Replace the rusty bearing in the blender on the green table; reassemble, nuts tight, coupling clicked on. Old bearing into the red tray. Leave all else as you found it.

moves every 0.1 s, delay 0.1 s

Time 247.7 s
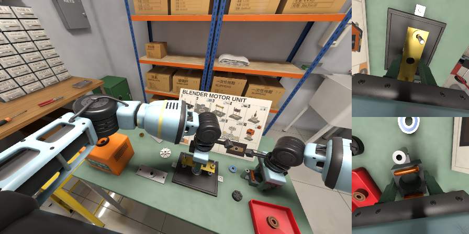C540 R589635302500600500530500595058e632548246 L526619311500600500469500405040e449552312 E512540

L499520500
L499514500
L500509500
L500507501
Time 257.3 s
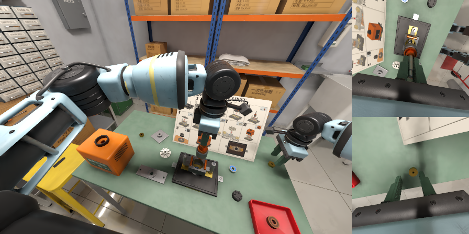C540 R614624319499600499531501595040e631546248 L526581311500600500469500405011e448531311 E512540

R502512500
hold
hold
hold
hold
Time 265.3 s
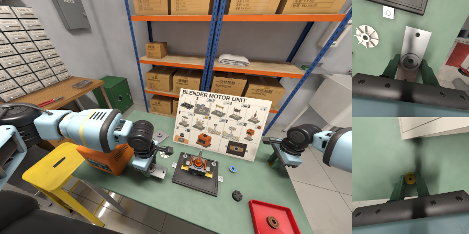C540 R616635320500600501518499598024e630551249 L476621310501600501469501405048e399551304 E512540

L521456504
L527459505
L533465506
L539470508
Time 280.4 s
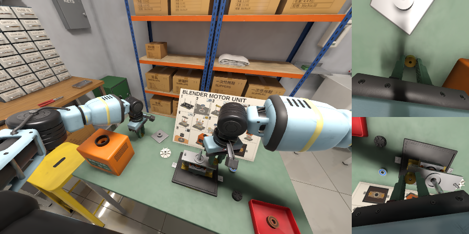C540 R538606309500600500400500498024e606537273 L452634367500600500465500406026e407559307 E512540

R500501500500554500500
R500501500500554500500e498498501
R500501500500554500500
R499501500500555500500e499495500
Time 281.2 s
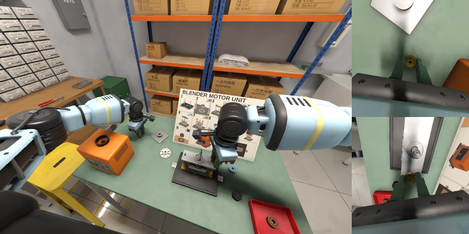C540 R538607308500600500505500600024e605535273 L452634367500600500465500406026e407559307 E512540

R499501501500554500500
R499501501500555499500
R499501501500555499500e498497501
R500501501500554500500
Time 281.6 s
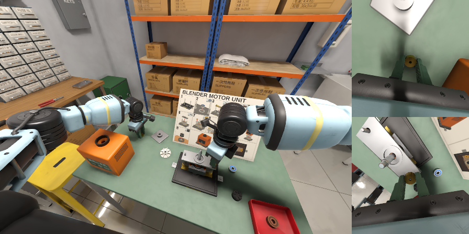C540 R538607308500600500583500556024e605533273 L452634367500600500465500406026e407559307 E512540

R500501501500554500500e498494500
R500501501500554500500
R500501501500554500500
R500501501500555499500e497496501
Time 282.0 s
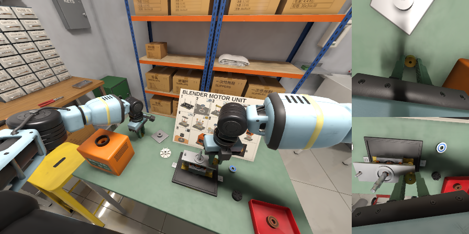C540 R538607308499600500599501488024e604532273 L452635367500600500465500406026e407559307 E512540

R500501501500555499500
R500501501500554499500
R500501501500554499500e498494500
R500501501500554499500
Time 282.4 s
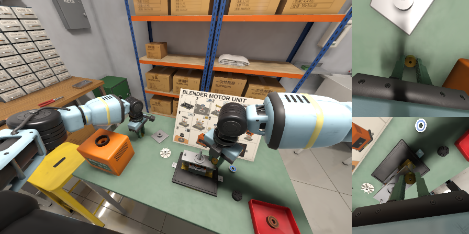C540 R538607308499600500558500419024e604530273 L452635367500600500465500406026e407559307 E512540

R500501501500554499500
R501501501500551499500e498494500
R501501501500531500500
R500501501500507500510
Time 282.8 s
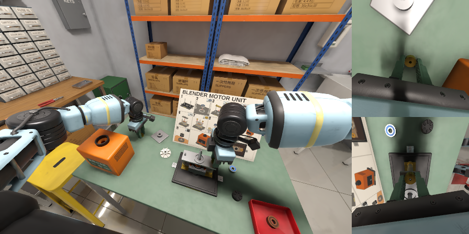C540 R538606308499600500487500401024e603527273 L452634367500600500465500406026e407559307 E512540

R500501501500479499508
R500501500500457500500e499502501
R500500500500447500500
R501499500500445500500
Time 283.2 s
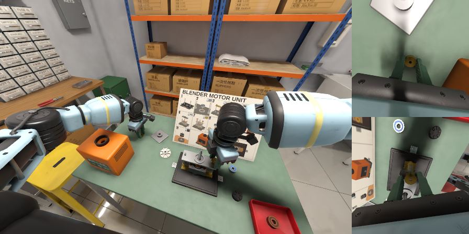C540 R538607308500600500526500403032e603528273 L452634367500600500465500406026e407558307 E512540

R500500500499446500500e502505500
R500500500499446500500
R500500500500445500500
R500501500500445501500e501503500
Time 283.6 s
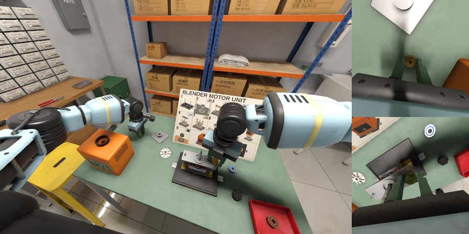C540 R538607309500600500589500454032e604530273 L452635367500600500465500406026e407559307 E512540

R500500500500446500500
R500500500500446500500
R499500500500446500500e501503500
R500500501500446500500
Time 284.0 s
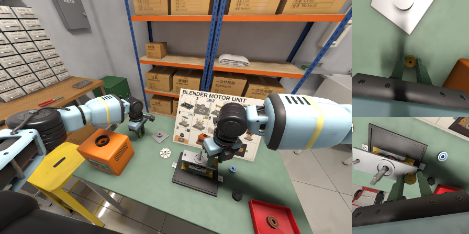C540 R538607308500600500594500533032e605532273 L452634367500600500465500406026e407559307 E512540

R500500501500446500500
R500501500499446500500e501503500
R500500500499446500500
R500500500500446500500
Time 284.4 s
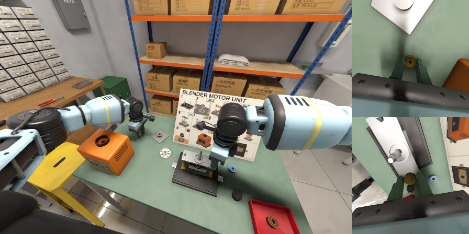C540 R538607309500600500539500592032e605534273 L452635367500600500465500406026e407559307 E512540

R500500500500447500500e501502500
R500500500500446500500
R500500500500446500500e502501499
R500500500500446501500
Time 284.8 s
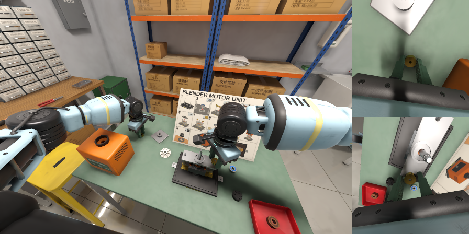C540 R538607308500600500460500591032e605535273 L452634367500600500465500406026e407559307 E512540

R500500501500446500500e500502500
R500501500500446500500
R499500500500446500500e500500500
R500500500500446500500
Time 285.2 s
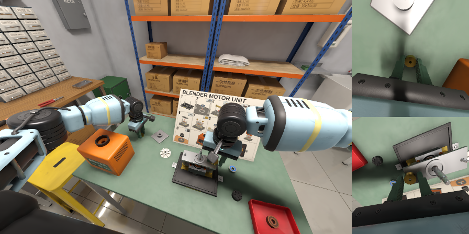C540 R538607309500600500405500533032e606537274 L452635367500600500465500406026e408559307 E512540

R500500500500446500500
R500501500499446500500e501502500
R500500500499446500500
R500499501500450501500
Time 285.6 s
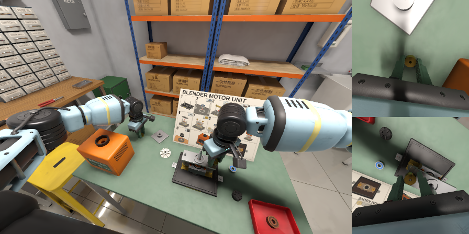C540 R538607308500600500412500453032e605537273 L452634367500600500465500406026e407559307 E512540

R500500501500469501500e502501499
R500500500500489500500
hold
hold
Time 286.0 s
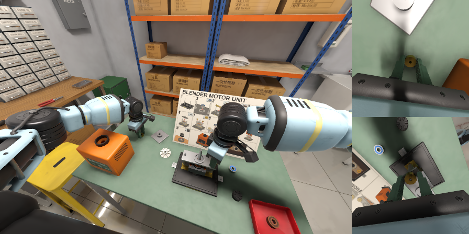C540 R538607308500600500436500423032e606538273 L452634367500600500465500406026e407559307 E512540

R500500500500523500482
R500501500500546500500e499498500
R500501500500554500500
R500500500500554500500
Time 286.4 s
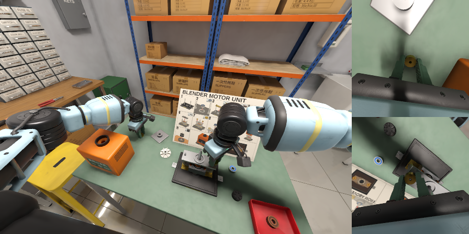C540 R538607309500600500409500458024e606538273 L452635367500600500465500406026e407559307 E512540

R500500500500554500500e498498501
R500500500500554499500
R500500500500554499500e498497501
R500500500500554499500
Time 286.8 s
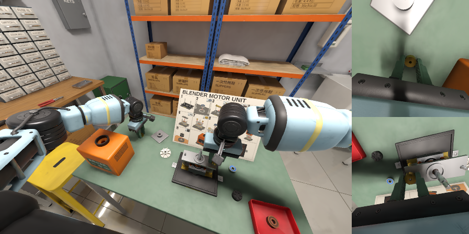C540 R538607309499600500407499538024e606537273 L452634367500600500465500406026e407559307 E512540

R500500500500554499500e497495501
R500500500500554499500
R499500500500554499500
R499500500500555499500e498497501
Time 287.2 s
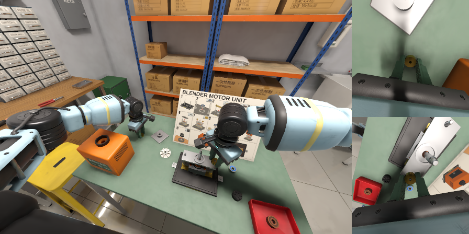C540 R538607309500600500464500593024e605535273 L452635367500600500465500406026e407559307 E512540

R499500500500555500500
R499501501500554500500e499496500
R499500501500554500500
R499500501500554500500
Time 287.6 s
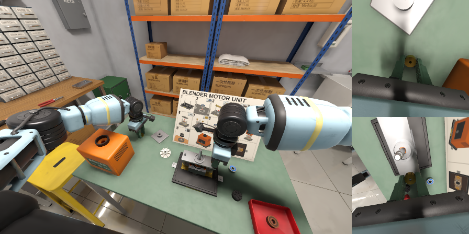C540 R538607309500600500545500590024e605534273 L452635367500600500465500406026e407559307 E512540

R500500501500554500500e499496500
R500500501500554500500
R500501501500555499500e497495501
R500501501500555499500
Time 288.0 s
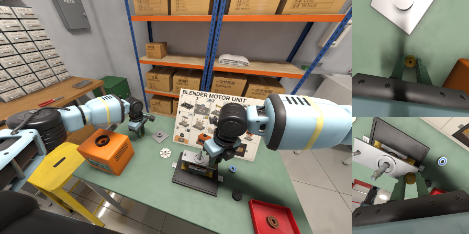C540 R538607308500600500596500528024e605533273 L452634367500600500465500406026e407559307 E512540

R500500501500554500500
R500500501500554499500e498494500
R500500501500555499500
R500500501500555499500
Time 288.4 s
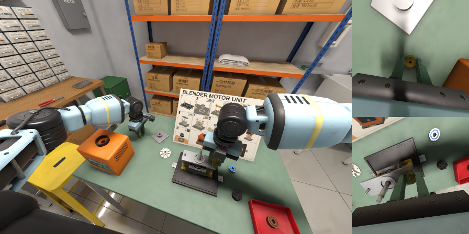C540 R538607308499600500586500449024e604532273 L452635367500600500465500406026e407559307 E512540

R500500501500554499500e498493500
R500501501500554499500
R500500501500554499500
R500500501500550499500e498495500
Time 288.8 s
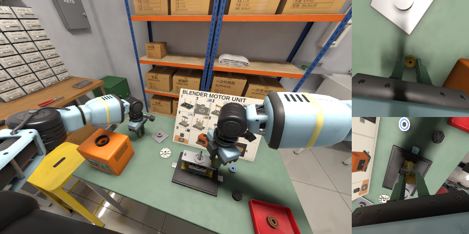C540 R538607308499600500521500402024e604529273 L452634367500600500465500406026e407559307 E512540

R500500501500531499500
R500500501500507500510
R500500501500479500508
R501501500500457499500e499502501
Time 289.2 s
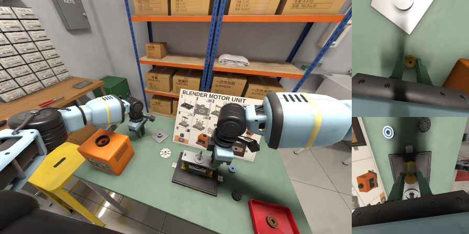C540 R538607309499600500489500401034e603529274 L452635367500600500465500406026e408559307 E512540

R500501500500447500500
R500500500500446500500
R500500500500446500500e502505500
R500500500499446500500
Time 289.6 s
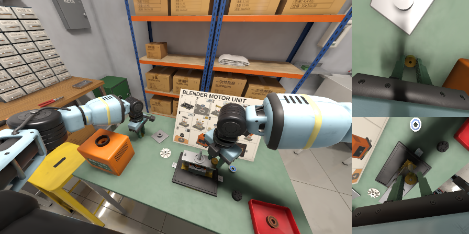C540 R538607309500600500562500422032e604531273 L452635367500600500465500406026e408559307 E512540

R500500500499445500500e501502500
R500500500500446500500
R500500500500446500500
R500500500500447500500e501503500
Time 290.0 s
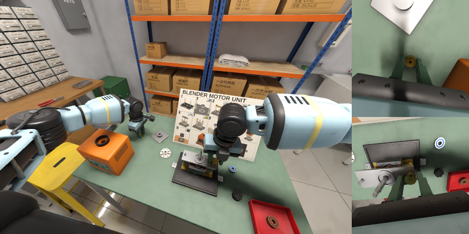C540 R538607308500600500600500494032e604532273 L452634367500600500465500406026e407559307 E512540

R500500500500447500500
R499500500500446500500e501503500
R500501500499446500500
R500500501499446500500e501503500
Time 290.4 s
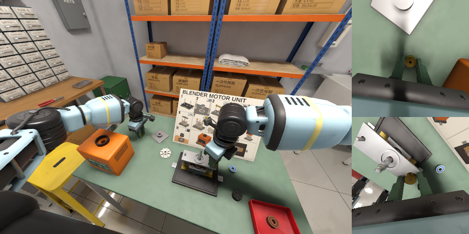C540 R538607308500600500573500568032e605534273 L452634367500600500465500406026e407559307 E512540

R500500501500446500500
R500500500500446500500e500501500
R500501499500446500500
R500500500500446501500e500501500
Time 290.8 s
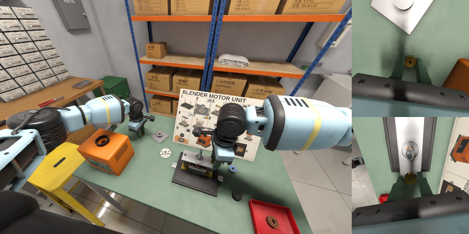C540 R538607309500600500500500600032e605535274 L452635367500600500465500406026e407559307 E512540

R500500500500445500500
R500500501500446500500
R500500501500446500500e500501500
R500500501500446500500
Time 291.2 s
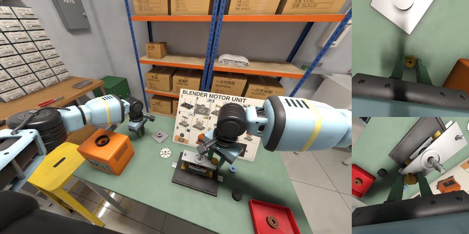C540 R538607309500600500426500568032e605536274 L452635367500600500465500406026e407559307 E512540

R500500500500446500500
R500501500499446500500e501502500
R500500500499447500500
R500500500500446501500e500501500
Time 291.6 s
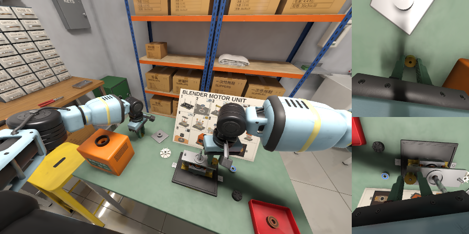C540 R538607309500600500400500492032e605537274 L452634367500600500465500406026e407559307 E512540

R500500500500446501500
R500500500500449500500
R500500500500469500500
R500500500500489500500
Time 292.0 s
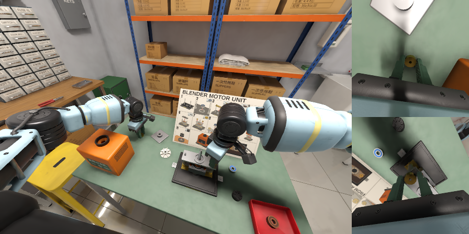C540 R538607308500600500433500426032e606538273 L452634367500600500465500406026e407559307 E512540

hold
hold
R500500500500523500482e499496500
R500500500500546500500
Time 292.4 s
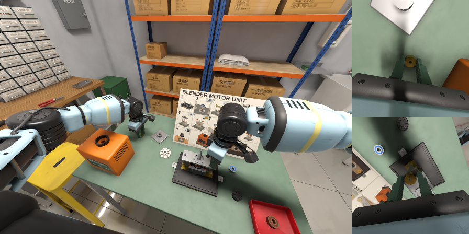C540 R538607308500600500433500426032e606539273 L452634367500600500465500406026e407559307 E512540

R499500501500554500500e500498500
R499500501500554500500
R500500501500554500500e499496500
R500500501500554500500
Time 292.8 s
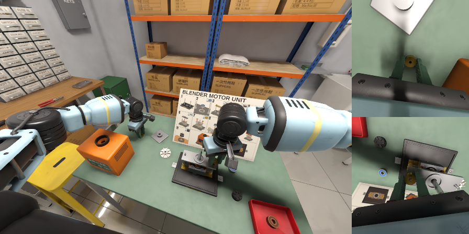C540 R538607308500600500400500498024e606538274 L452634367500600500465500406026e407559307 E512540

R500500501500554499500
R500500501500555499500e498497501
R500500501500554499500
R500500501500554499500
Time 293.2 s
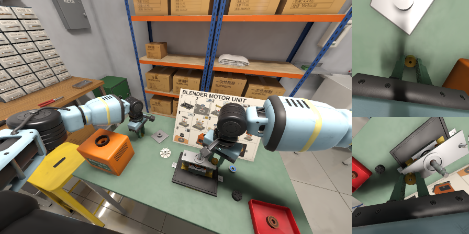C540 R538607308499600500431500572024e605536273 L452634367500600500465500406026e407559307 E512540

R500500501500554499500e497495501
R500500501500554499500
R500500501500555499500
R500500501500555499500e498497501
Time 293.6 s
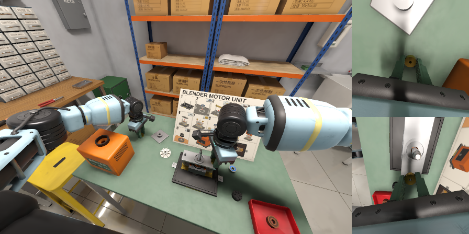C540 R538607309499600500506500600024e605535273 L452635367500600500465500406026e407559307 E512540

R500500501500554499500
R500500500500554499500e499496500
R500500500500554499500
R500500500500554499500e499496500
